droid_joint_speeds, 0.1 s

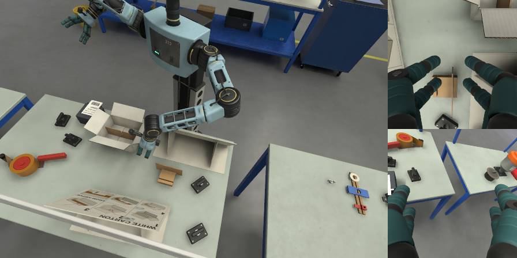R joints 136 7 93 139 108 94 104, 295 -527 1189, 86 -16 -49, 4 -92 38, 112, tips 19 -66 131, 19 66 131, -19 66 131, -19 -66 131. L joints 93 57 -108 101 -87 62 -114, 501 222 991, 12 -21 -97, -91 -40 -2, 32, tips 19 24 131, 19 -24 131, -19 -24 131, -19 24 131. Torso joints 795. Base. Camera 762 636 1835, -49 -31 -81, -62 78 8

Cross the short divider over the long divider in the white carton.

[0.00, -0.01, 0.01, 0.00, 0.01, -0.01, 0.01, 0.00, 0.000, 0.000, 0.000, 0.000, 0.000, 0.000, 0.000, 0.000, 0.000, 0.000, 0.000, 0.000, -0.22, 0.58, -0.07, 0.05, -0.06, -0.17, -0.55, 0.71, 0.000, 0.000, 0.000, 0.000, 0.000, 0.000, 0.000, 0.000, 0.000, 0.000, 0.000, 0.000, 0.000, 0.000, 0.000, 0.00]
